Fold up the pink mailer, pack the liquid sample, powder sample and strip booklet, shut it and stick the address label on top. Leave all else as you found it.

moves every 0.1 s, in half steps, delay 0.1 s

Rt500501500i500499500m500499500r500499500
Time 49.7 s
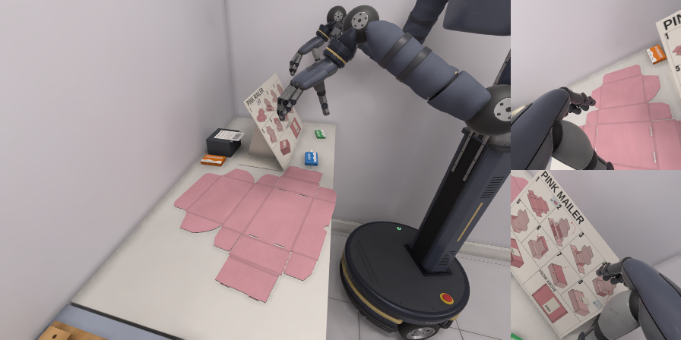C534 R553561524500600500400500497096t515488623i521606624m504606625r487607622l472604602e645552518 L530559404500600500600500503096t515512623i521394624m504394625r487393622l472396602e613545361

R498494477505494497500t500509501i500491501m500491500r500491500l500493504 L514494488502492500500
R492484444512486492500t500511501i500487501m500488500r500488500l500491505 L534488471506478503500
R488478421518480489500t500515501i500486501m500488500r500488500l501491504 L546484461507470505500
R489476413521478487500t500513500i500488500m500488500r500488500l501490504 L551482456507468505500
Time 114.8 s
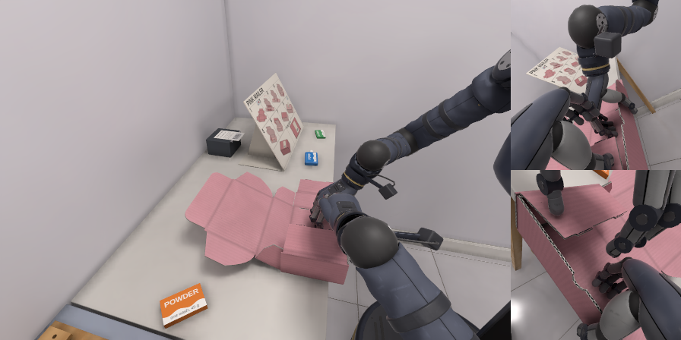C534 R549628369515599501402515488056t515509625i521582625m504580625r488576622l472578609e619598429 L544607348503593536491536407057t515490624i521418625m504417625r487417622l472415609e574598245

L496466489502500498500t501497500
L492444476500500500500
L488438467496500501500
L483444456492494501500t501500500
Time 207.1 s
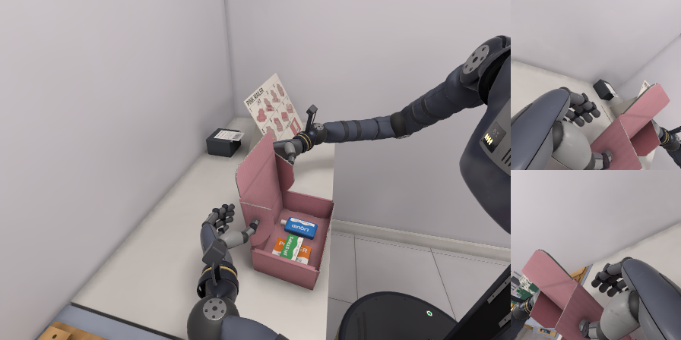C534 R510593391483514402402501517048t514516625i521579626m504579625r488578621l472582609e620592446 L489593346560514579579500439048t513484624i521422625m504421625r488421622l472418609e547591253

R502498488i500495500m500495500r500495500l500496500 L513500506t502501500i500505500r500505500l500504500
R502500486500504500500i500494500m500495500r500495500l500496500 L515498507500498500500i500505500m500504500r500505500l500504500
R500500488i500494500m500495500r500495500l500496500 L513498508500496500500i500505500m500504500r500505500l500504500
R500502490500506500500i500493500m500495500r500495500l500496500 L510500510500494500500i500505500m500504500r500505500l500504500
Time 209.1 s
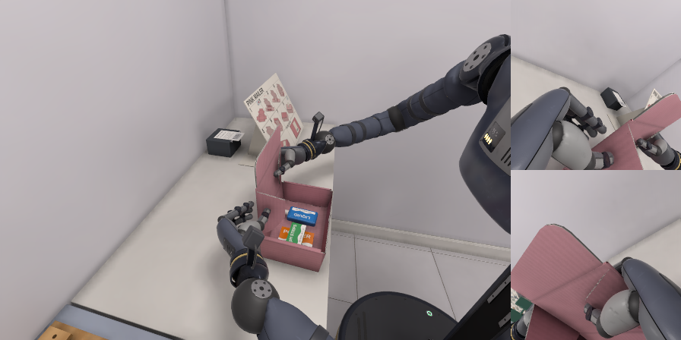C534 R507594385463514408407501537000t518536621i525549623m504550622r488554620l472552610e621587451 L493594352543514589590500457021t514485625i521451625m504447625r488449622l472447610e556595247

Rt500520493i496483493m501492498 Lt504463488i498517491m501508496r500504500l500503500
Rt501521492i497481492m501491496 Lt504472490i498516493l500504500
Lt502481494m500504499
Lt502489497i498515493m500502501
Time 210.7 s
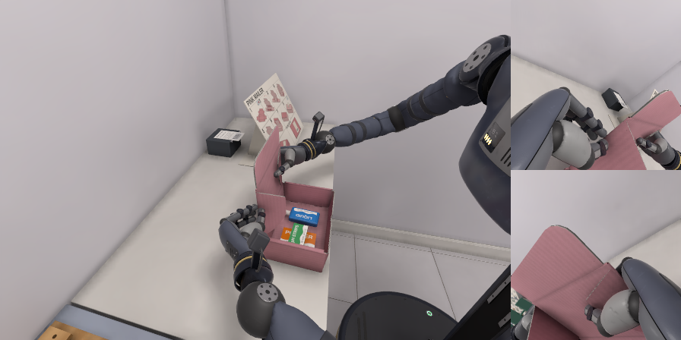C534 R508593385463513408407500537000t516535622i521548625m503547624r488554620l473549610e621587451 L495594350542514590591500458004t515472623i520455623m504451624r488452622l473450610e557594245

L506498511500514500500t500505500i501495500m500495500r500495500l500495500e487500516
L506498513500514500500t501513501i501482501m500480501r500481500l499480500e487500518
L506498513500512500500t501523501i500470502m500478501r500475501l499473500e487498516
L506498511502510500500t502525500r500475500l499479500e489498514
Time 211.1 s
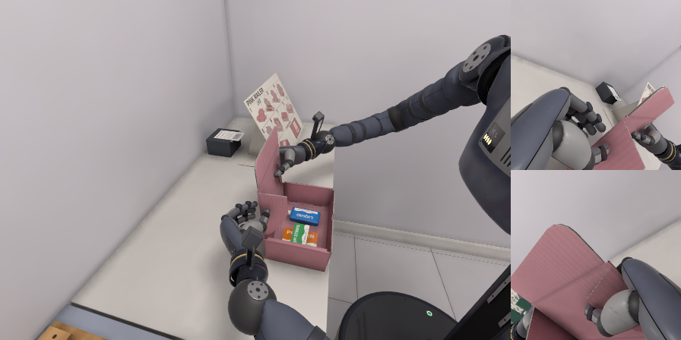C534 R508593385463513408407500537000t516535622i520547624m504547624r488554620l473549610e621587451 L496594352551514585586500449035t514485624i522436625m504433625r488434622l472431610e554594248

L506498509502508500500t502520499i499484501m500487501l500487499e492500511
Rt500521492i499484492m502489492 L505500507500506500500t502511499i500494500l501494499
Lt498504499
Lt499499500
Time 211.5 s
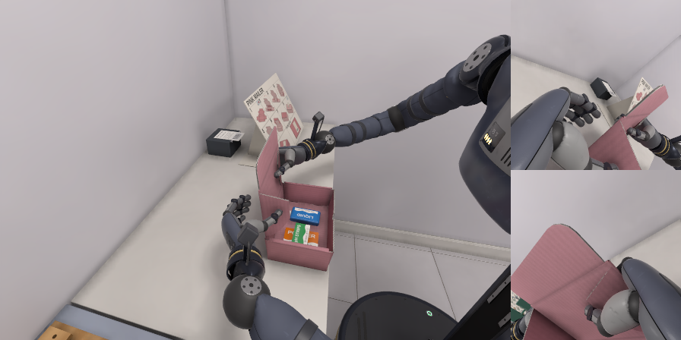C534 R508593385464513408407500537000t516535622i521547625m504547623r488554620l473549610e621587451 L497593353554514583584500445069t516504623i521420626m504421626r488420622l472418609e553594250

L500500500t501496500
Rm502488492 Lt503494501
Lt502493501
Lt501493501
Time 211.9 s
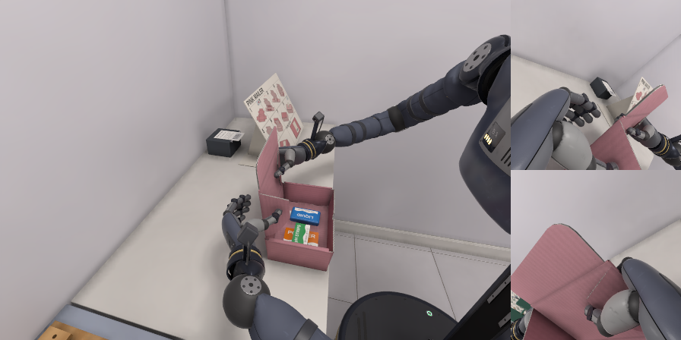C534 R508593385464514408407500537000t516535622i521548625m504547623r488554620l473549610e621587451 L498593353555514583584500445065t517500624i521420625m504420626r488420622l473418609e553594250

Rt499521492m502487491 Lt500493500
Lt500493500
hold
Lt499495501
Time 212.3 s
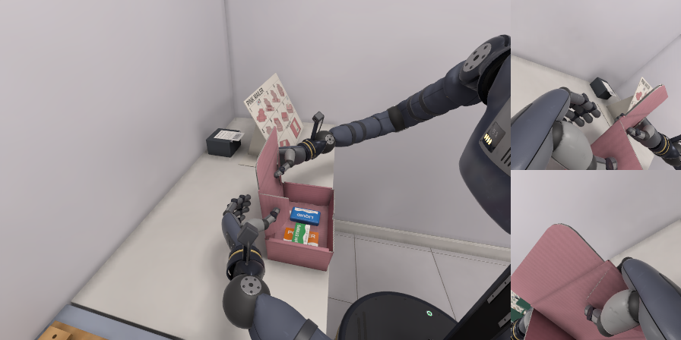C534 R507593385464514408407500537000t516535622i521548625m504547623r488554620l473549610e621587451 L498593353554514583584500445060t517496624i521420625m504420626r488420622l473418609e553594249

Lt499495501
Rt499520493m502486490 L500500500500498500500i500505500m500506500r500505500l500506500
L507500495500490500500t499498500
L514498492500486500500t499499500i500505500m500506500r500505500l500506500
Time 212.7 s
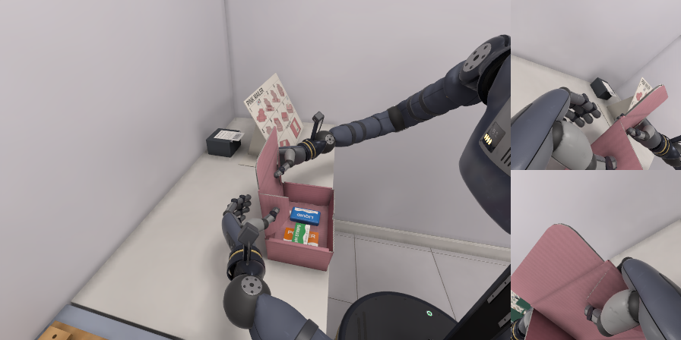C534 R507593385464514408407500537000t516535623i521547625m504547623r488554620l473549610e621587451 L498593353552514584585500448055t516494625i521424625m504425626r488423622l473422609e554594248

R500502498 L514498499i500505500m500506500r500506500l500506500
Ri498485493 L511498506500500500500i500505500m500506500r500506500l500506500
L508500512i500505500m500506500r500506500l500505500
L506500511i500505500m500506500r500506500l500505500
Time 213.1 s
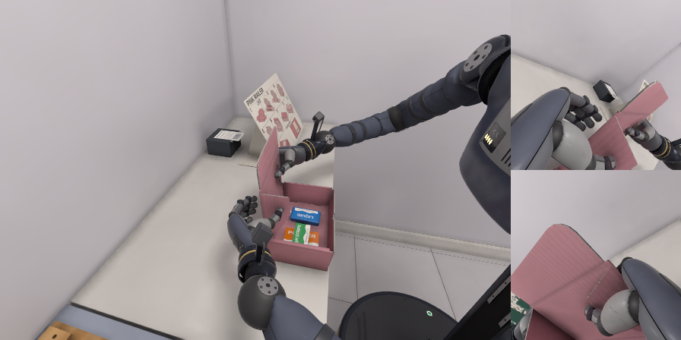C534 R508593384464514408407500537000t516535623i521547625m504547623r488554620l473549610e621587451 L500593353550514586587500450048t515494624i521430625m504432626r488430622l473429609e556594246

L506500511i500505500m500506500r500506500l500505500
L504500509i500505500m500506500r500506500l500505500
L504500509500498500500i500506500m500506500r500506500l500505500
L503500509500496500500i500506500m500506500r500506500l500505500
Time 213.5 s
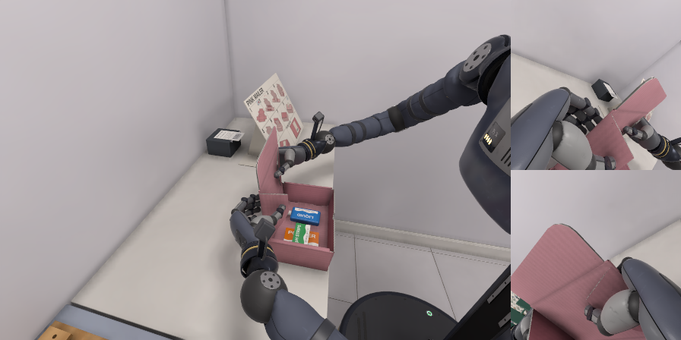C534 R507593384464514408407500537000t516535623i521547625m504547623r488554620l473549610e621587451 L501593355549514586587500450042t515494624i521436626m504439626r488438622l473435609e556595247

L503502509500492500500i500506500m500506499r500506500l500505500
L503502507500490500500i500506500m500506499r500506500l500505500
L503502507500490500500i500506500m500506500r500506500l500505500
L501502508500490500500i500506500m501500500r500506499l500505500
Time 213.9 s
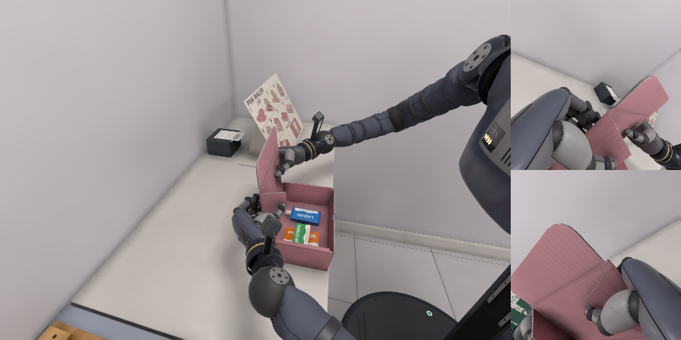C534 R508593384464514408407500537000t516535623i521547625m504547623r488554620l473549610e621587451 L501593357544514589590500456035t515495624i521443626m504446626r488445622l473441609e557595246

L503502509500492500500t500487499i499504498m501501499l500506500
L503502507500492500500t501473497i499508496m501503497
L501502506500490500500t502463493i499513493m500507496r500501500
Rt498520493 L499502506500490500500i499515492m500508496
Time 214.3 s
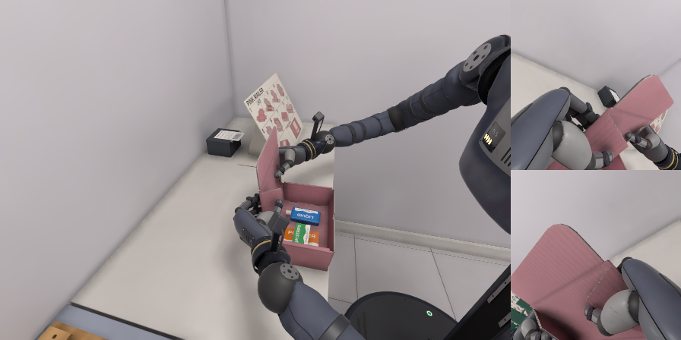C534 R508593384464513408407500537000t516535623i521547625m504546623r488554620l473549610e621587451 L501593358538514592592500462011t515474623i521448624m504449623r488449621l473447609e558595245

L499502504500490500500t502478493i498520492m501513496r500504500l500504500
L500502502500490500500i498519493m501512497
L499502504500494500500t501481494i498520493m502512497
L503502507500496500500t502478493i497520491
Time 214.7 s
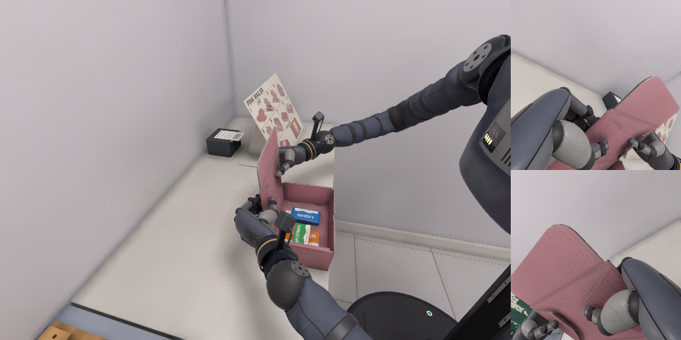C534 R508593384464514408407500537000t515535623i521547625m504546623r488554620l473549610e621587451 L500593359532514594595500468002t516472623i521454624m503455624r488453621l472451609e558594244

Lm502509495
Rt498521492i499487493 Lt502475492
hold
hold
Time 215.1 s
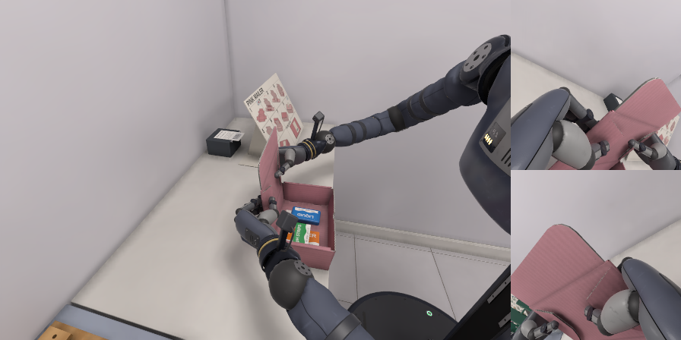C534 R508593384464514408407500537000t515535623i519547624m504546623r488554620l473549610e621587451 L500593359530514594595500469002t516473623i521455624m504456624r488453621l473451609e558594243

R496504499 L501502504t501475491i497516491
R489504496 L493502503
R479502490500502500500 L482502499500502500500
R470502485 L471502493
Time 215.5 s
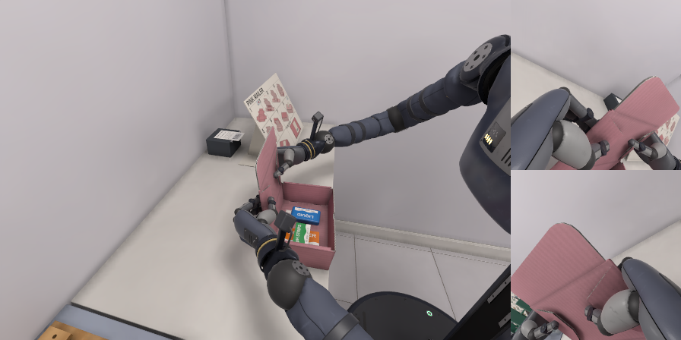C534 R506593384463514408407500537000t515535623i519548624m504546623r488554620l473549610e619588450 L499594358531514594595500469002t516473623i521455624m505456624r488453621l473451609e557594244

R462502483500502500500 L465502490500504500500
R462502483500504500500 L463500489
R464502483 L463500491500502500500
R468502484 L469502492500502500500
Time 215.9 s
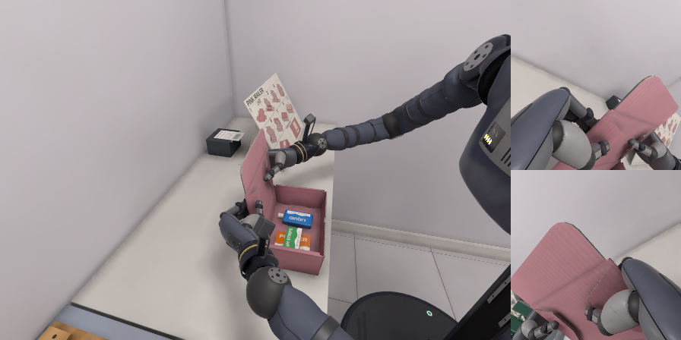C534 R499593381462514409408500538000t515535623i519548624m504546623r488554620l473549610e614592445 L491594355533514593594500467002t516473623i521455624m505456624r488453621l473451609e555595247

R472502487500502500500 L475500493
R483502491 L486500498
R493502495 L496500501
hold
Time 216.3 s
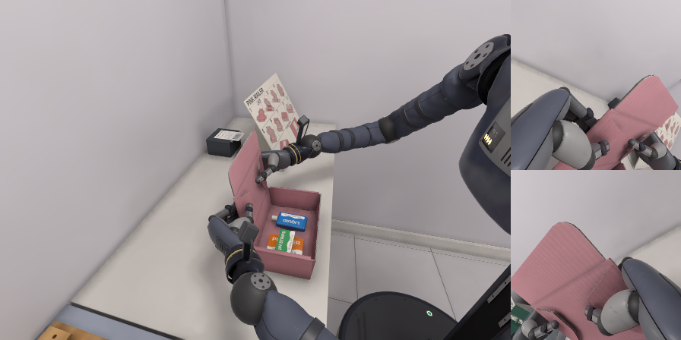C534 R495593380461514409408500539000t515535623i519548624m504546623r488554620l473549610e611593442 L487594354533514593594499466002t516473623i521455624m505456624r488453621l473451609e554595249

Lt499475492m501508495
Rt498515495i500489495m501490493
Rt499505499i500496499m500496498
R498502500t500499500i500501500m500501500r500501500l500501500
R501502506t500498500i501503500m500502500r500502500l500503500
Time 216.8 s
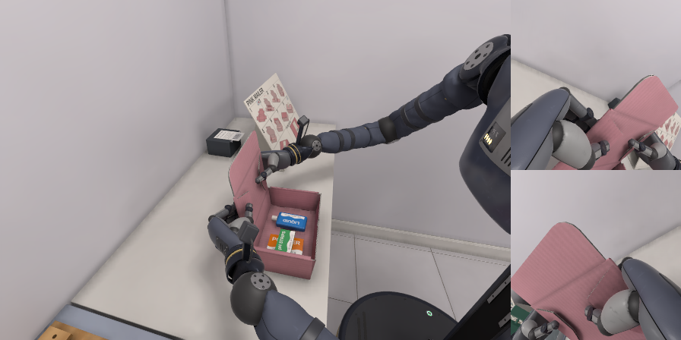C534 R495593380461514409408500539000t515534623i518548625m504547623r488554620l473549610e611593442 L487594354533514593594500466002t516473623i521455624m504457624r488453621l473451609e554595249

R502502513t500497500i500503500m500503500r500504500l500504500
R503502515500496500500t499497500i500506501m500504500r500505500l500505500e498480522
R503500519500490500500t499488500i501522499m500514501r500510501l500520500
R502498523502488500500t499478500i501535497m500525502r500521502l499522500 Lt499475491i497516492m502509494
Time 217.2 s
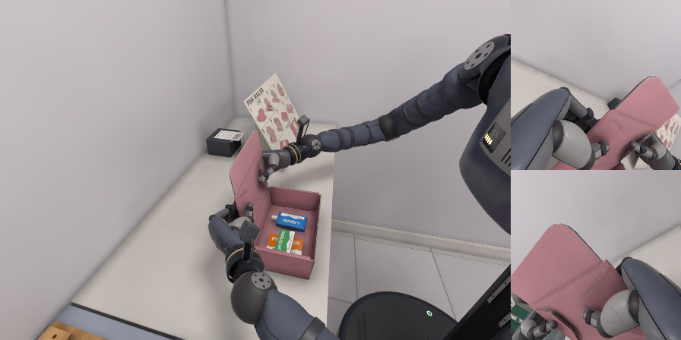C534 R496594381464514408407500537007t515528624i518550625m504551623r488558620l473554610e610589446 L487594354534513593594500466002t516473623i521455624m504456624r488453621l473451609e554595249

R502496523502484500500t500477499i502527498m500521501l500523500
R506498523500480500500t500482499i502513500m500514501l500513499
R509496528498482500500i501501502m500507501
R515496531m500505500
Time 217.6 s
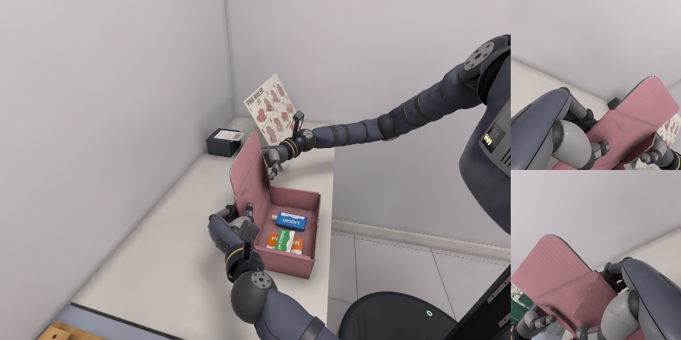C534 R497593386475514404403500525061t515501623i521580625m504575625r488578622l472580609e611592443 L487594354533514593594500466002t516473623i521455624m504456624r488453621l473451609e554595249

R517496529500500502500t501502500e520492514
R520496526500504502500t500504500i500499500m500501500e525492517
R522498526500504500500t500507501e528494513
R523498531500504500500t499508501
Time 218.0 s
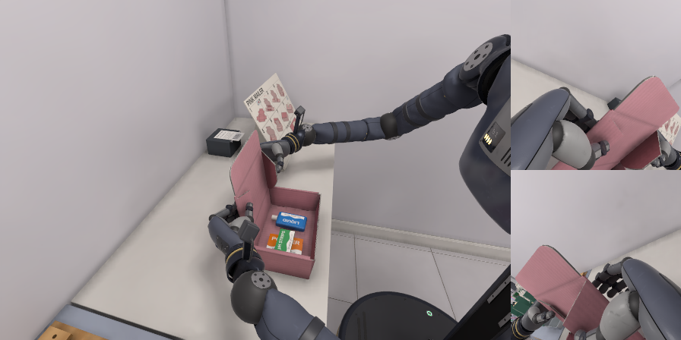C534 R501593392476514404403500525061t515503623i521579625m504578625r488578622l472580609e616591446 L487594354534513593594500466002t516473623i521455624m504456624r488453621l473451609e554595249

R520498536
R515500543t500505500
R498484546509500496500t500505500
R480460545524500492500t500506500 Lt498475491i497515492m502510493
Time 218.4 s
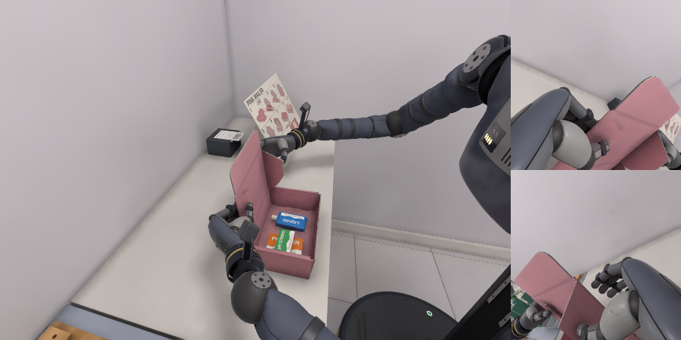C534 R505592401474515404403500526053t515510624i521578625m504578625r488578622l472580609e620588450 L487594354534514593594500466002t516473623i521455624m504456624r488453621l473451609e554595249

R465444538532500490500
R457446527535498486500
R447450513534498482500
R439456499531498477500
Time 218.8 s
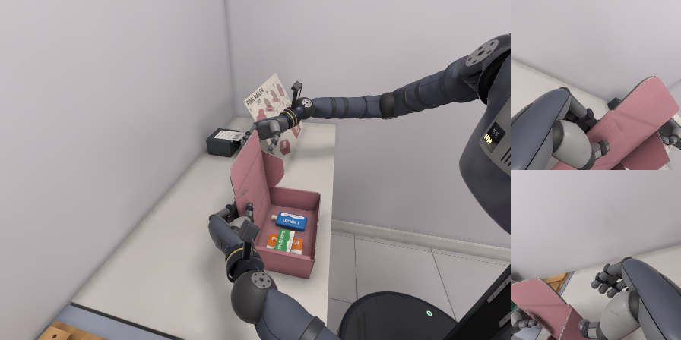C534 R497582408478539410403503525048t515515624i521578625m504578625r488578622l472580609e608571459 L487594354533514593594500466002t516473623i522455624m504456624r488453621l473451609e554595249

R437462487529498475500
R444466474529496475500
R453472459529494475500
R461478444527494474500
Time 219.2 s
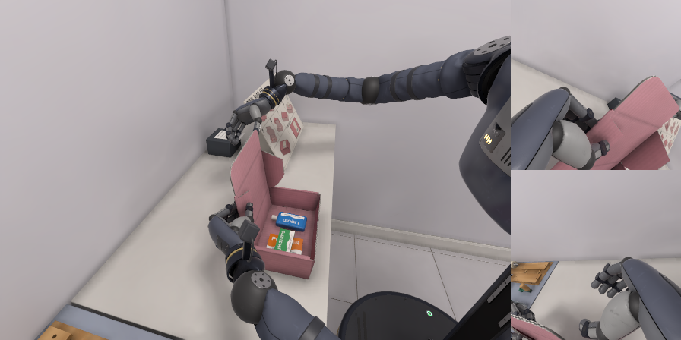C534 R485575405489560421404515524048t515515624i521578625m504578625r488578622l472581609e588560455 L487594354533514593594500466002t516473623i522455624m504456624r488453621l473451609e554595249

R470484432525492472500
R475488424523492472500
R476492420521492471500
R476492418521490471500e420444425
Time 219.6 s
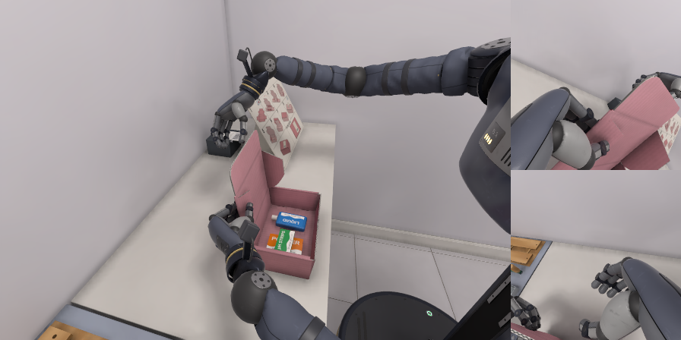C534 R479572390508574433408531523048t515515624i521578625m504578625r488578622l472581609e569550443 L487594354533514593594500466002t516473623i522455624m504456624r488453621l473451609e554595249

R478492417521490471500
R478492419523490472500
R484494440518492479500 Lt497475491i497514493
R493496472
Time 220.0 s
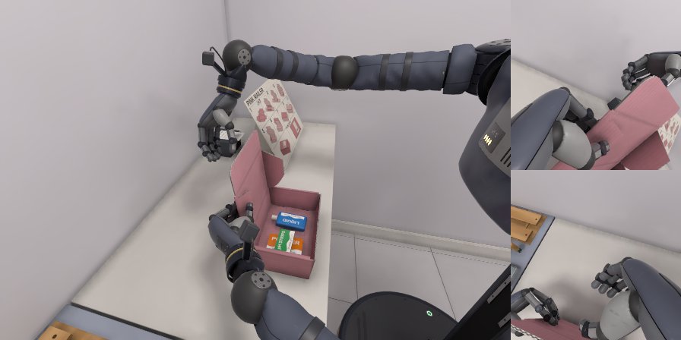C534 R476571373529579446414547522048t515515624i521578625m504578625r488578622l472581609e555538423 L487594354534514593594500466002t516473623i522455624m504456624r488453621l473451609e554595249

hold
hold
hold
hold
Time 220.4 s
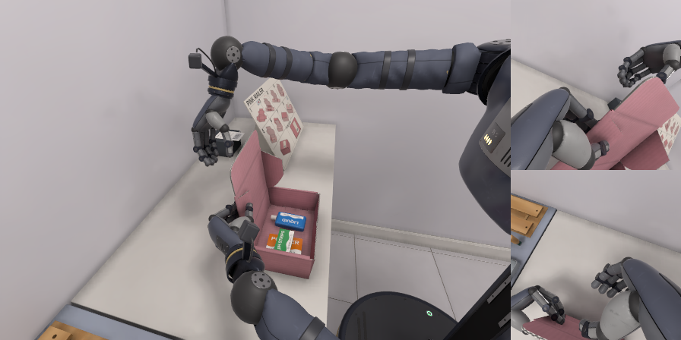C534 R475571372531580448415548523048t515515624i521578625m504578625r488578622l472581609e555538422 L487594354533514593594500466002t515473623i521455624m504456624r488453621l473451609e554595249

hold
R500500498
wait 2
R500500498 L500502500
R504498487 L500506500
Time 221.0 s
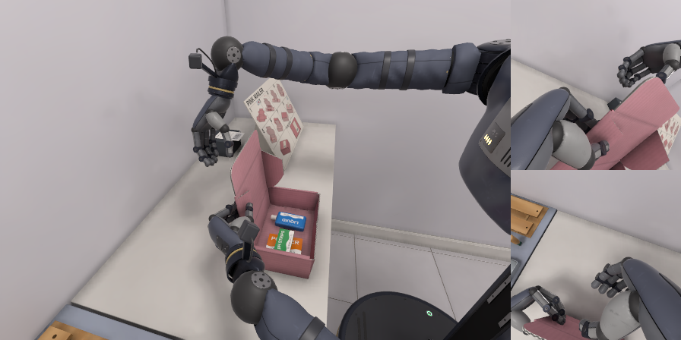C534 R475571372531580448415548523048t515515624i521578625m504578625r488578622l472581609e555538422 L487594354533514593594500466002t515473623i522455624m504456624r488453621l473451609e554595249

R510498475502502502500 L500510500
R511496473 L500512500
R510496477500500502500 L500516500
R507498481500500502500
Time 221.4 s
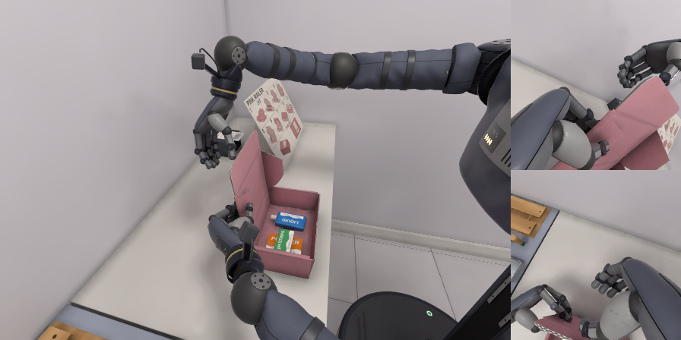C534 R477570367529580448415546524048t515515624i521578625m504578625r488578622l472581609e555539423 L487594354533513593594500466002t516473623i522455624m504456624r488453621l473451609e554595250

R505500485 L500518500
R512500490
R522500490
R526502492500500498500 Lt495475491m501511493
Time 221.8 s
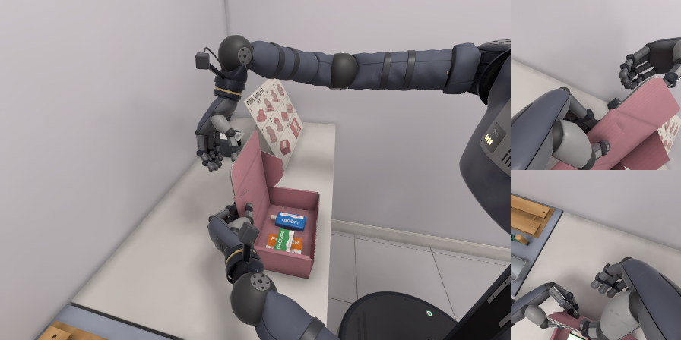C534 R480569364528581448414545524046t515517624i521578625m504578625r488578622l472581609e556540424 L487594354533513593594500466002t517473623i522455624m504457624r488453621l473451609e555596250

R528506493t500497501
R526512492498500498500
R524516492499500496500t500495501 L498516502i498511494m501510493
R523520494t499494500
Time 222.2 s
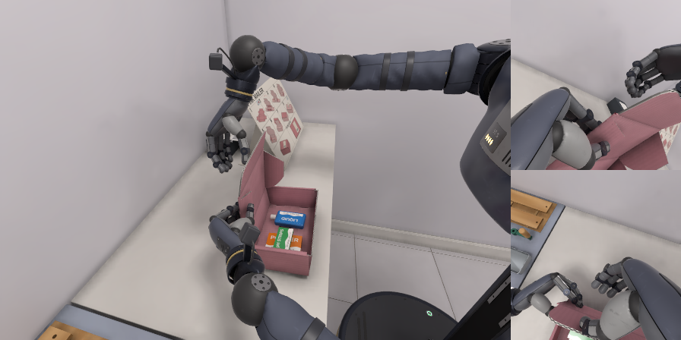C534 R486570362529580448415546524044t516519624i521578625m504578625r488578622l472581609e557542428 L488594354534513593594500466002t516474624i521457623m505457624r488453621l473451609e555596250

R521524494498498498500e509508516 L496514501t496472490i498509495
R519526495t498493500 L496512501498500500500
R516524499500500498500t497494500 Li499507497m501512492r501504498
R510518500t497494500 Lt499471490i499504498l501501499
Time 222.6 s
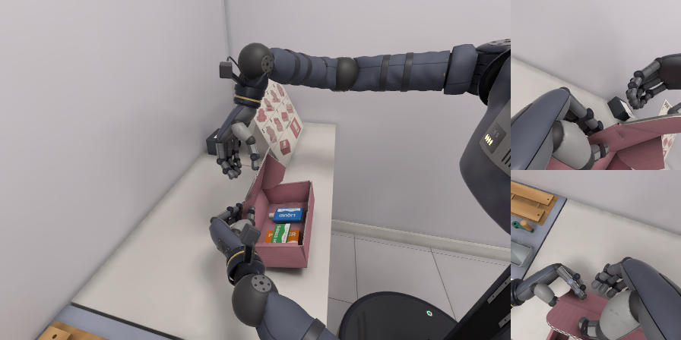C534 R491574361530579447415548523047t517516624i521578625m504578625r488578622l472581609e559544431 L488596354534514593594500465003t512475624i521459622m504456624r487452622l472451609e555596250

R504512501t496495500
Rt495496500 Lt501470490i499502499m501511493l500502499
Lt502469489i499500500m501510493l500501500
R500504502t496502500i500496500m500495500r500496500l500495500 L494502501
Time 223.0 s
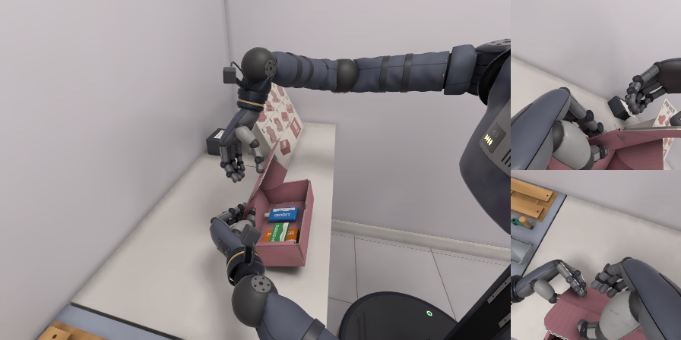C534 R492575361531579447416548524050t517514624i521578625m504578625r488578622l472581609e559544431 L488596354534514593594500465003t511476624i521460622m505456624r488452622l472450609e555596250

R498490502t497504500i500495500r500495500l500494500 L494500501i500502499l500502499
R494474501501500504500t498505500i500495500m500495500r500495500l500494500 L494496501t503470490r501505497
R485472503503500509500t498503500i500495500m500495500r500495500l500496500 L496496501
R477476506502500511500t498502501 L496496499m502512492
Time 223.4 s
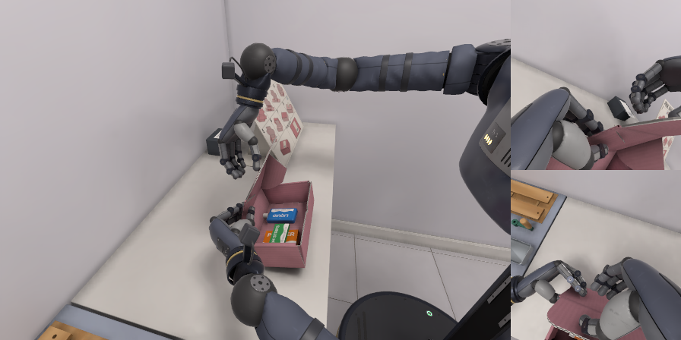C534 R491572361529580448415547524035t517523624i521573625m504573626r488573622l472574609e559542430 L488595354534513593594500465003t513475623i521458622m504456624r488453621l472451609e554595250

R470480507502500511500t498500501i500499500m500499500 L498498500
R468484508504500513500t500508499i500495499m500497499 L498498500i498505498
R466488510505500515500t499499500i500499500m500500499
R468488510505500517500m501500500 Li498508496r500502499
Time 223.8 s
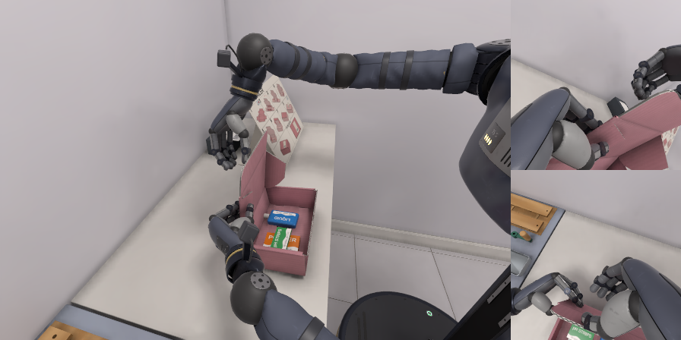C534 R484568363522584450411539525027t516527624i521569625m504569625r488570622l472573609e558540429 L487594354534513593594500466002t514473623i521456623m504456624r488455620l472452608e554595249

R475476506509498518500m500501501
R486462501511498516500t500498500
R503460494513498517500 L500500500
R520468489513498519500 Li497506497m502512491
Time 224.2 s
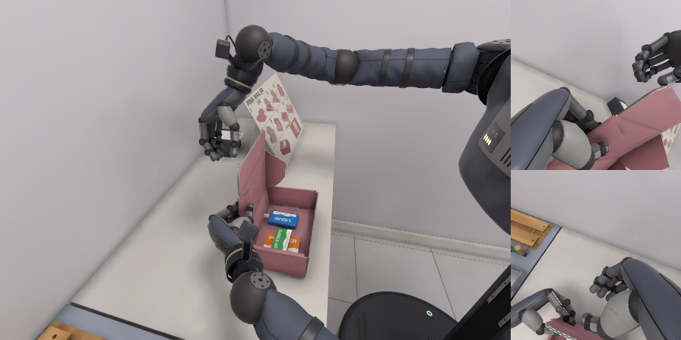C534 R480562364512589456407526526031t515524624i521569625m504570626r488570622l472573609e558536429 L487594354534513593594499466002t515474623i522457623m504456624r488455620l472452608e554595249

R535480486511498516500
R539490485510500514500
R526496490e508490514 Lt501473490i500509496m502513491
R509500497502500502500
